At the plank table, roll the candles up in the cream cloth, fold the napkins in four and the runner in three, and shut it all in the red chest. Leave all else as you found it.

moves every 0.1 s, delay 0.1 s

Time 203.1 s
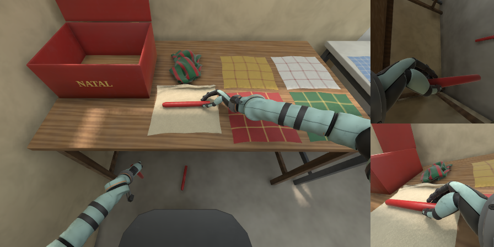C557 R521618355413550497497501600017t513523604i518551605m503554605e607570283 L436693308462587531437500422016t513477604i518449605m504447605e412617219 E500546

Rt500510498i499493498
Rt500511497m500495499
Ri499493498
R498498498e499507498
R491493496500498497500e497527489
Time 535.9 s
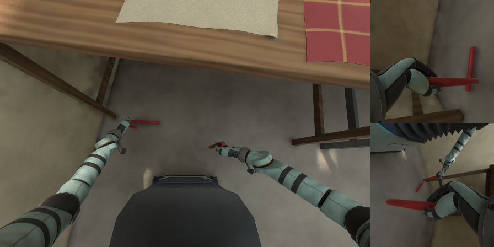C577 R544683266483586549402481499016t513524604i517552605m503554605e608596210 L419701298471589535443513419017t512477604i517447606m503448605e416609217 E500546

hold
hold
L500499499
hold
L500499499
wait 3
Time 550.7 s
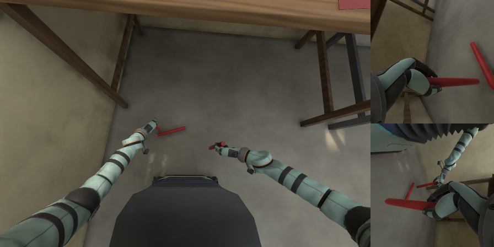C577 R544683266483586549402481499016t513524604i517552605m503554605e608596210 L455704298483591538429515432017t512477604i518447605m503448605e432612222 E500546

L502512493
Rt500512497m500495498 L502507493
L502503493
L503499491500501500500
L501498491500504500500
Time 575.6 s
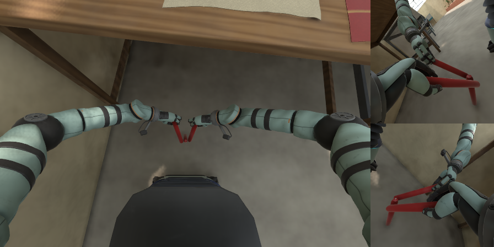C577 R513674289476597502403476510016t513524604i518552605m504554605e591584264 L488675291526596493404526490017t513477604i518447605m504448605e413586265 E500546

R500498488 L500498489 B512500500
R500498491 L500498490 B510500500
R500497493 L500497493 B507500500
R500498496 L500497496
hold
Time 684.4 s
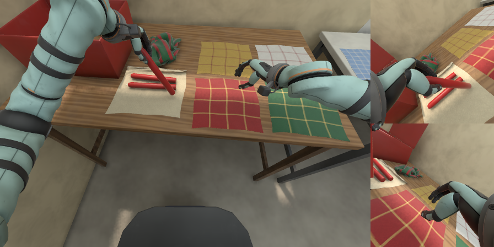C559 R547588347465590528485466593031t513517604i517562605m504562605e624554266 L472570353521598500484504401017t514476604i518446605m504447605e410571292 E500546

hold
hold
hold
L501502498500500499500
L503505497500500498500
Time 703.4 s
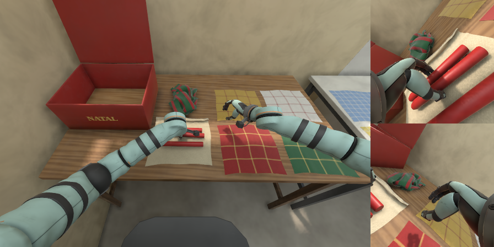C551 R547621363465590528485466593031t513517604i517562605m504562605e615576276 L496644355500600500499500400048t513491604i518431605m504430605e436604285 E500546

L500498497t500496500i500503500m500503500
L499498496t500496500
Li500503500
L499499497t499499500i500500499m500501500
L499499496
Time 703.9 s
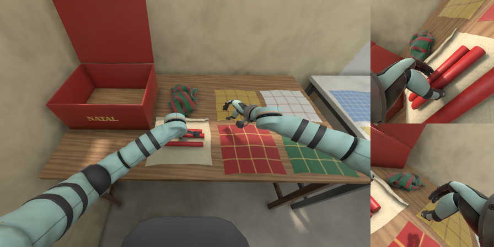C551 R547621363465590528485466593031t513517604i517562605m504562605e615576276 L496644354500600500499500400045t513490605i518433605m504432605e436605284 E500546

hold
hold
Li500500501
hold
Lt500498500
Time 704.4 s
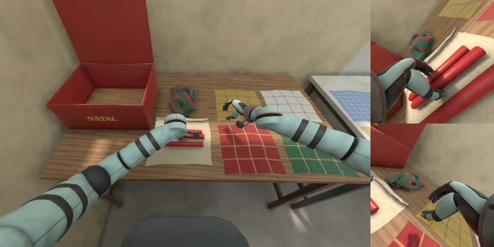C551 R547621363465590528485466593031t513517604i517562605m504562605e615576276 L496644353500600500499500400046t513490605i518432605m504432605e436605284 E500546

Li500501500m500502500
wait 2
Lt500504500i500495500m499496500
L499498499t500505499i500494499m499495499
Lt500505499i500495500m499495499
Lt500503500i500498500m500498500
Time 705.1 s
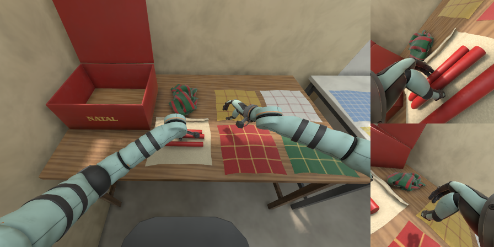C551 R547621363465590528485466593031t513517604i517562605m504562605e615576276 L496644353500600500499500400052t513493604i518428605m503428605e436605284 E500546

hold
Li500501500
L500497499e499497503
L500496499
L499496499
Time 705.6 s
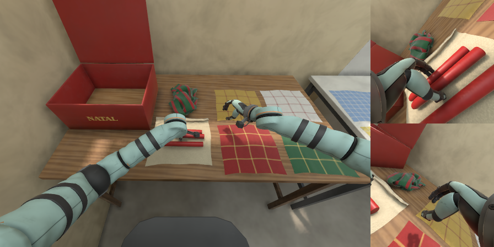C551 R547621363465590528485466593031t513517604i517562605m504562605e615576276 L496643353500600500499500400055t512495605i518427605m503427605e436604285 E500546

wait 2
L499498499
hold
L499495499
L499490499
L499486495
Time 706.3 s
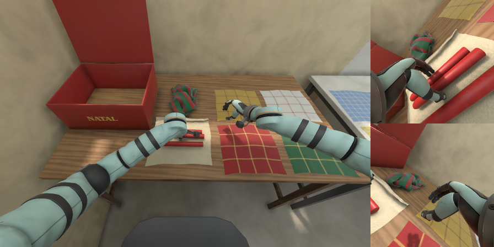C551 R547621363465590528485466593031t513517604i517562605m504562605e615576276 L496642353500600500499500400055t512495605i518427605m503427605e436604285 E500546

L499484490
L499488490
L499494494
hold
hold
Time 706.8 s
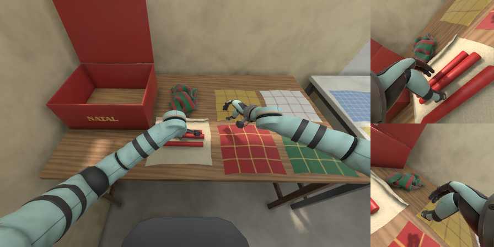C551 R547621364465590528485466593031t513517604i517562605m504562605e615576277 L496637350500600500499500400055t512495605i518427605m503427605e435605284 E500546

L500498490t500497500i500503500m501503500
L501498481501500500500t500495500i500505500m501505500
L500499478i500505500m500505500
L499502479t500496500i500505500m500505500e496507491
L499509484t500496500i500505500m500505500
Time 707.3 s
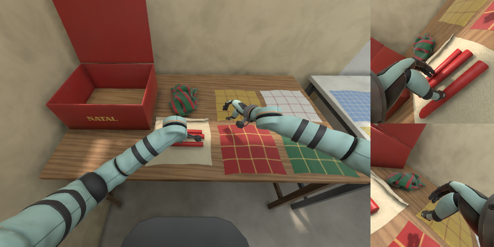C551 R547621363465590528485466593031t513517604i517562605m504562605e615576277 L496637343500600501499501400046t513491605i518432605m504432605e434609279 E500546

L499515491t500496500
L499514496t500499500i500501500m500501500
L499509498t500496500i500503500m500502500
hold
L499502499t500496500i500503500m500501500
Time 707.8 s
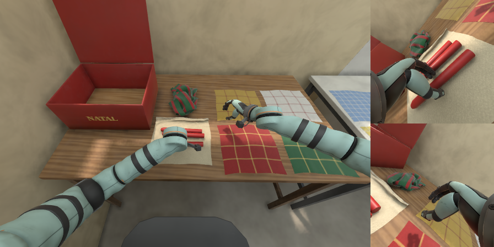C551 R547621364465590528485466593031t513517604i517562605m504562605e615576277 L496643339500600501499501400037t513487605i518437605m504437605e433611276 E500546

Lt500499500i500499500m500499500
Lt500501500i500498500
L499498499m500498500
hold
hold
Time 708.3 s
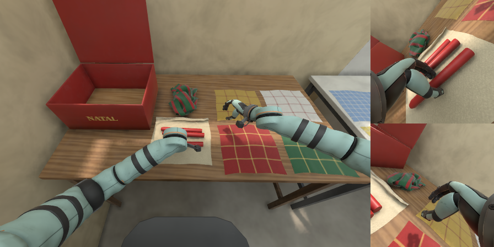C551 R547621364465590528485466593031t513517604i517562605m504562605e615576277 L496643339500600501499501400036t513485605i518436605m504436605e432611276 E500546

Lt500499500i500501500
Lt500495500i500505500m500505500
hold
Lt500495500i500505500m500505500
Lt500495500i500505500m500505500
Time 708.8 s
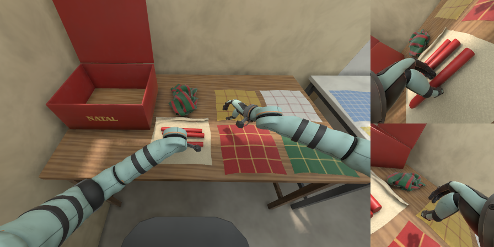C551 R547621364465590528485466593031t513517604i517562605m504562605e615576277 L496643339500600501499501400029t513482605i518440605m504440605e432611276 E500546

Lt500496500i500505500m500505500
Lt500495500i500505500m500505500
Lt500500499i500505500m500505500
Lt500497499i500502499m500501499
Lt501492498i500503499m500501499
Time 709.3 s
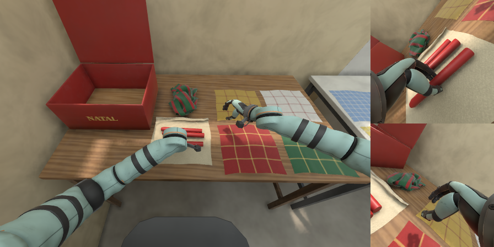C551 R547621363465590528485466593031t513517604i517562605m504562605e615576277 L496643339500600501499501400021t513480605i518446606m504446606e432611276 E500546

Lt501488497i500504498
Lm500502499
Li499506498m500503499
Lt500492498
Lm500504499
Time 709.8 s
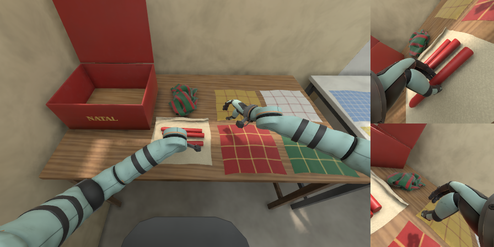C551 R547621363465590528485466593031t513517604i517562605m504562605e615576277 L496643339500600501499501400020t513477604i518445605m504444605e432611276 E500546

hold
hold
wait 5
L499493499
L499488499
L500485500
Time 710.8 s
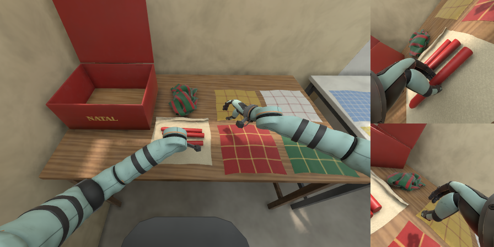C551 R547621363465590528485466593031t513517604i517562605m504562605e615576276 L496642339500600500499500400020t513477604i517445605m503445605e433611276 E500546

L500483502
L499485507500501500500
L499489512
L499493515500501500500e500489514
L499495515500502500500
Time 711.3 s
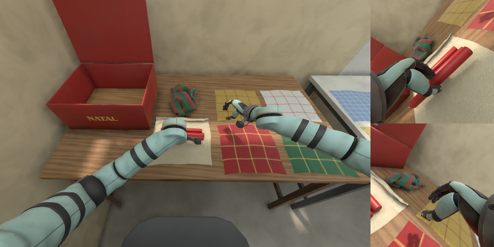C551 R547621364465590528485466593031t513517604i517562605m504562605e615576277 L496635344500600500498500400020t513477604i517445605m503445605e434608281 E500546

L499497516500502500500
L499497516500502500500
L499498516500502500500
L499499515
L499501510501501500500
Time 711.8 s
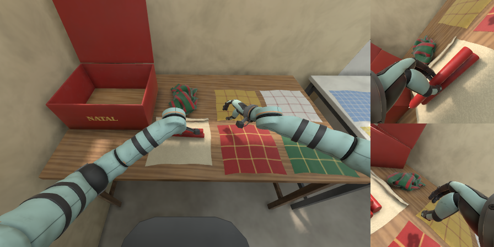C551 R547621363465590528485466593031t513517604i517562605m504562605e615576276 L496635353499600499494499400020t513477604i517445605m503445605e435603286 E500546

L499503504
hold
hold
hold
L499500498
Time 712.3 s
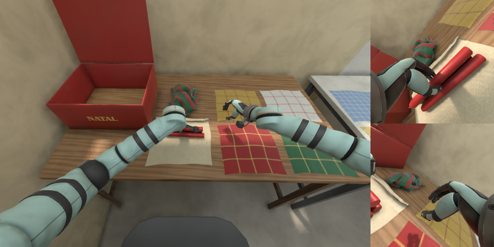C551 R547621363465590528485466593031t513517604i517562605m504562605e615576276 L496636355499600500493500400019t513477604i517445605m503445605e435602287 E500546

L499501498
L499502498
L499502498
L499501498
L499501499
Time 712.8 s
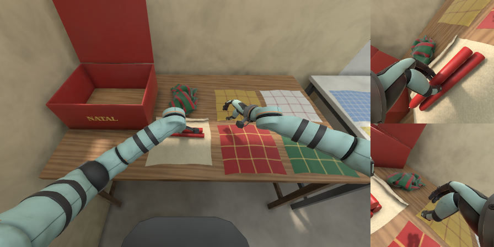C551 R547621363465590528485466593031t513517604i517562605m504562605e615576276 L496638355499600500493500400019t513477604i517445605m503445605e435603286 E500546

hold
hold
hold
Lt500496499i500503499m500502499
Lt499500500i500501500m500501500
Lt500501500i500499500m500499500
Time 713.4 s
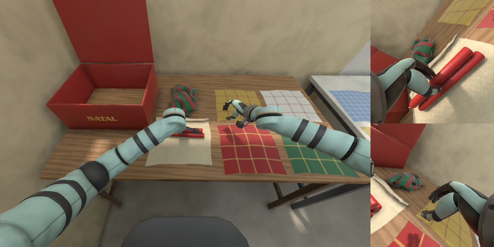C551 R547621363465590528485466593031t513517604i517562605m504562605e615576276 L496638355499600500493500400021t513478604i517445605m503445605e435603286 E500546

Lt500501500i500498500m500498500
Lt500502500i500497500m500497500
Lm500497500
hold
Li500498500m500498500
hold
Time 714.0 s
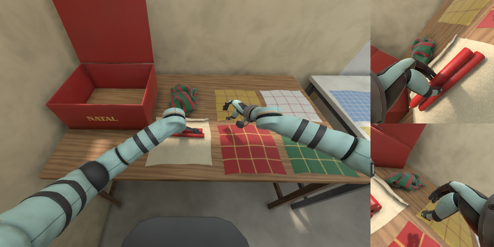C551 R547621363465590528485466593031t513517604i517562605m504562605e615576276 L496638355499600500493500400027t512481604i517441605m503440605e435603286 E500546

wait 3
Lt500501500
L499496499
L499493499
L498489499
L495486500
L492484502
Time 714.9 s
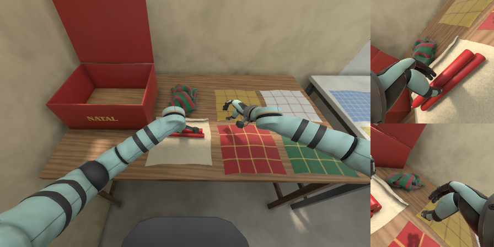C551 R547621363465590528485466593031t513517604i517562605m504562605e615576276 L496635355499600500493500400029t512481604i517440605m503440605e435602287 E500546

L493487502
hold
L499497499
L499498499
hold
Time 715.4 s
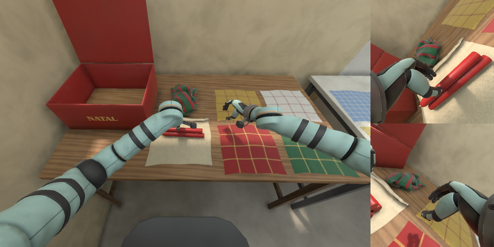C551 R547621363465590528485466593031t513517604i517562605m504562605e615576276 L494631356499600500493500400029t512482604i517440605m503440605e434602287 E500546

R496499500499501499500t500505500i500496500m500495500 L497498501t500498500i500501500m500501500
R491501502497501496500 L493498505500499499500t501496500i500502500m500502500
R485503504494502493500i500496500 L488498509t500498500i500501500m500503500
R481505506493502492500t500501500i500499500m500499500 L484498512t500499500m500501500
R480505506493502491500t500505499i500497500m500498499 L484497513t500495499i500503499m500502499e491491507
